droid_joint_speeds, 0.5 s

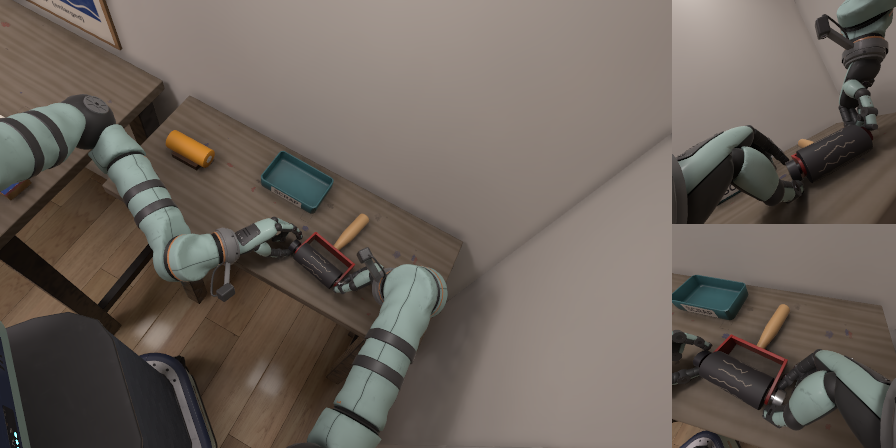R joints 79 17 -45 44 107 -95 56, 583 17 845, -63 27 -73, 77 35 -54, 14, tips 13 21 105, 13 57 105, 5 36 62. L joints 50 50 -72 121 2 -95 149, 526 128 843, 65 -25 -71, -75 -34 -57, 14, tips 13 -22 105, 12 -60 105, 6 -36 62. Torso joints 202. Base. Camera 348 -158 1616, 32 34 -89, 89 -44 15

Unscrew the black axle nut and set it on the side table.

[0.01, -0.01, 0.00, -0.03, 0.00, 0.00, -0.02, 1.00, 0.002, 0.023, -0.007, 0.004, -0.024, -0.007, 0.000, 0.000, -0.003, 0.00, 0.00, 0.00, 0.00, 0.00, 0.01, 0.00, 1.00, 0.002, -0.020, -0.008, 0.003, 0.020, -0.005, 0.000, 0.000, -0.004, 0.000, 0.000, 0.000, 0.000]
